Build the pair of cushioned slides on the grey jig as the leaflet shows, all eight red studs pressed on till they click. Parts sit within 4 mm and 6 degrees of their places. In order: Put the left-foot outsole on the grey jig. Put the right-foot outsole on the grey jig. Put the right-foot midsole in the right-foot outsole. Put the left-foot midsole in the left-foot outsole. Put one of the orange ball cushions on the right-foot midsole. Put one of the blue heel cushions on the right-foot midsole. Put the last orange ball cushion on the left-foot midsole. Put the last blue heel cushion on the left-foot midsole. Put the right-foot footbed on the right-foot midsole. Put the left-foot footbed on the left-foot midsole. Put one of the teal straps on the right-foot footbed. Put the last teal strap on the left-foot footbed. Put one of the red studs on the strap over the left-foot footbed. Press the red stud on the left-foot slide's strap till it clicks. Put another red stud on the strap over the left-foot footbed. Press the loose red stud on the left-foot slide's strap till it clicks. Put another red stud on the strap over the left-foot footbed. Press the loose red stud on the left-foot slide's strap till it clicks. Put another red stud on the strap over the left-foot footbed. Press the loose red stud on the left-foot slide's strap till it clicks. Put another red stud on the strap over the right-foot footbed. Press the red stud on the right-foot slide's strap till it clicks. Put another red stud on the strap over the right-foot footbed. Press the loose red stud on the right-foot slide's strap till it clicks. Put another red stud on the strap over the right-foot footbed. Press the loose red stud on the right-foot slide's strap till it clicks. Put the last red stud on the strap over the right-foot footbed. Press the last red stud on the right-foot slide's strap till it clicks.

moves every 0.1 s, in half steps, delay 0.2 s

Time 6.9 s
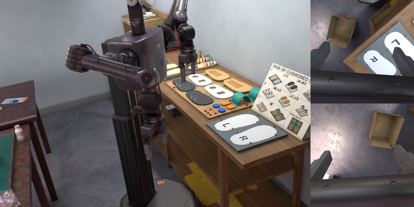C525 R481677517500600500551500586110e418586549 L525649627495600497547505588110e537552706

L523480501491486516500e545528529
L529480502492484518500e548534532
L536480504490480521500e549540536
L541484509491478523500e548548543
L547488516491476525500e547554547
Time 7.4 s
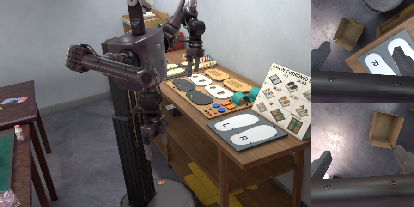C525 R481677517500600500551500586110e418586549 L531644627480597487532519593110e549561716

L552492521492472526500e544560552
L557496528492470528500e539564555
L561504536494470530500e533570556
L565512545495466532500e526576560
L565522553497464531500e516578564
